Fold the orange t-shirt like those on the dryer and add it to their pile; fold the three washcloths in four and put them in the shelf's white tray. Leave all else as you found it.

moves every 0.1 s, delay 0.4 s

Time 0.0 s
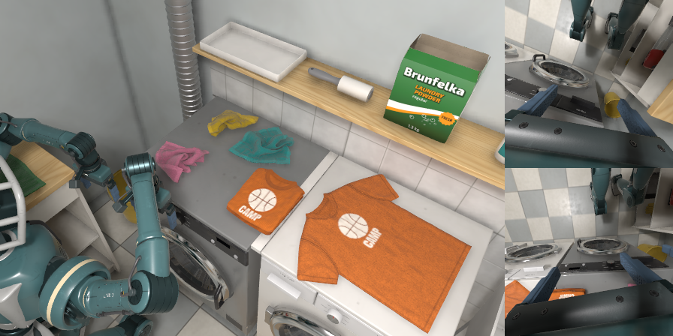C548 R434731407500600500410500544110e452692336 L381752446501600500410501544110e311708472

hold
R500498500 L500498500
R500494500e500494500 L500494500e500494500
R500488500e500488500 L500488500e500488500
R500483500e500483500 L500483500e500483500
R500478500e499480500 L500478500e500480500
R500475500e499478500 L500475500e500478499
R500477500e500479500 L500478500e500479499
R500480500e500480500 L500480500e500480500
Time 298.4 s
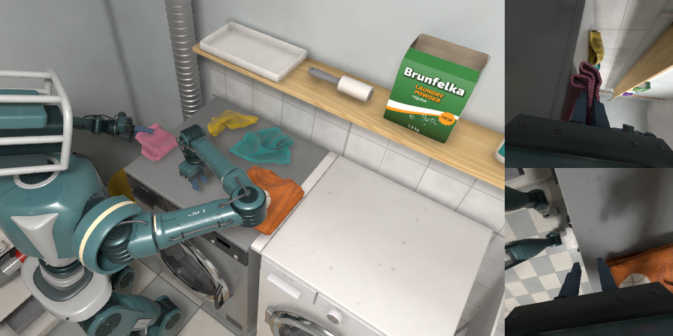C548 R459751453500600500559500581030e500692391 L400773540599517501516403482009e299720501

L502487498512510508500
L502488497512510508500
L502488497512510508500
L502487498512509507500
L503485498513508507500
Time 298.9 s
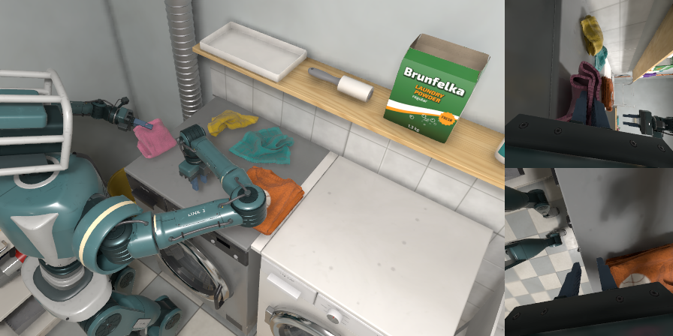C548 R459751453500600500559500581030e500692391 L400766539593534487525414456009e299711504

L505481497514506506500
L507478497515503506500e498479501
L509477496516503505500e499477502
L511477496516503505500e502480501
L512479496516503506500
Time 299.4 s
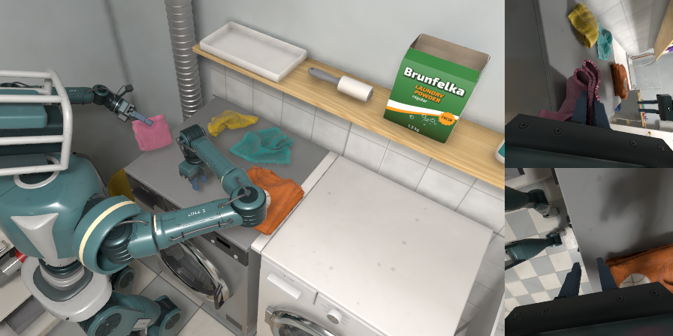C548 R459751453500600500559500581030e500692391 L402758538584550481526430434009e300703506

L512479497516503506500
L513478497516503505500
L513478497516502505500
L514477497513498505500
L515475497509493505500
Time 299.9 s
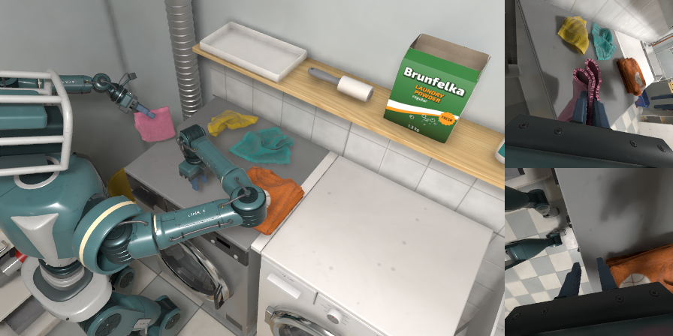C548 R459751453500600500559500581030e500692391 L407746536578563492528455415009e301693506

L516474498507488504500e515473500
L517473499506485504500e518475500
L518473499505483503500e523473499
L519473500504483503500e527472498
L520473500504483503500e531472497
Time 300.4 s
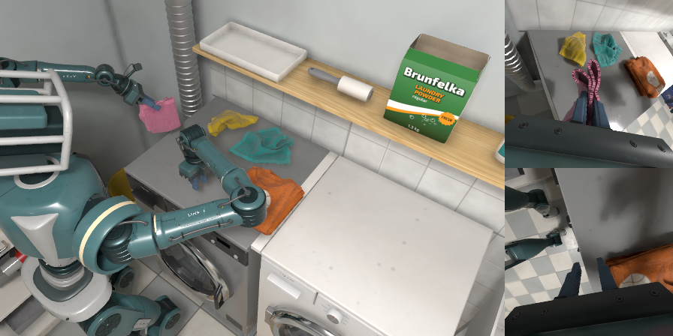C548 R459751453500600500559500581030e500692391 L415733534571570510533479408009e306680507

L520473501504483503500e533473495
L520474501505484503500e536475493
L520476501504485503500e536477492
L517479501503486503500
L514483501503489502500
